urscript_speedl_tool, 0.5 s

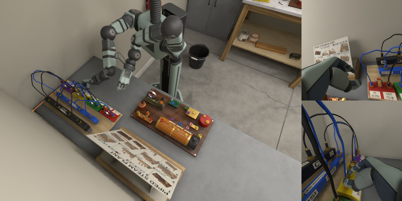R -508 893 625, -51 62 -60, -77 -1 64, 6, tips 13 26 104, 13 52 105, 5 37 62, -8 34 55. L -218 729 534, -52 84 -13, 0 15 99, 14, tips 12 -21 104, 13 -58 105, 5 -37 62, -8 -34 55. Base. Camera 994, -4 86 52, 100 5 0

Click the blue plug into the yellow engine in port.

speedl(in_tool([-0.001, 0.009, 0.024, 0.00, 0.00, 0.00]), a=5) # right
rq_move(222) # right
set_thumb([0.000, 0.000, 0.000]) # right
set_index([0.000, 0.000, 0.000]) # right
set_middle([0.000, 0.000, 0.000]) # right
set_ring([0.000, 0.000, 0.000]) # right
speedl(in_tool([0.000, 0.000, -0.001, 0.00, 0.00, 0.00]), a=5) # left
rq_move(212) # left
set_thumb([0.000, 0.000, 0.000]) # left
set_index([0.000, 0.000, 0.000]) # left
set_middle([0.000, 0.000, 0.000]) # left
set_ring([0.000, 0.000, 0.000]) # left
set_base([0.000, 0.000, 0.000])
